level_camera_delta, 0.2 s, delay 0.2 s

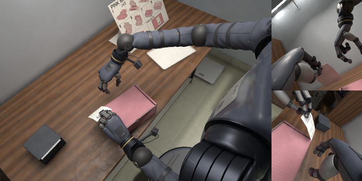R -119 723 510, 1 100 0, -79 1 -61, 40, tips 15 19 124, 24 74 125, 6 74 125, -10 40 66, -21 39 59. L -135 690 353, -64 45 63, 32 89 -32, 0, tips 16 -42 123, 25 -51 125, 6 -51 124, -10 -42 56, -22 -42 51. Base. Camera 1648, -1 83 56, 100 2 0

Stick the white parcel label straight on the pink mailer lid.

R500500500500500500499t500501501i500500500m500500500r500500500l499500500 L585504553498509499500t506461475i492523488m498518487r500501501l500500500 B500500500
